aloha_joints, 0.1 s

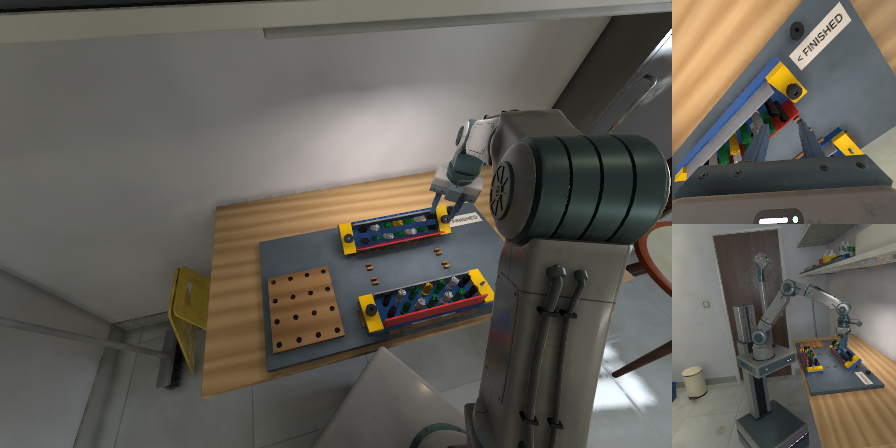R joints -42 33 -18 88 11 62 7, 539 277 154, -1 0 -100, 25 -97 0, 41. Torso joints 483. Base. Head 40 50. Camera -18 200 670, 49 41 -77, 64 -77 0
[-0.740, 0.573, -0.318, 1.531, 0.196, 1.078, 0.126, 0.37, 0.483, 0.000, 0.000, 0.000, 0.699, 0.877]

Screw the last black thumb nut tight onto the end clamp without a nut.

[-0.598, 0.696, -0.210, 1.311, 0.149, 1.151, -0.285, 0.37, 0.483, 0.000, 0.000, 0.000, 0.699, 0.877]
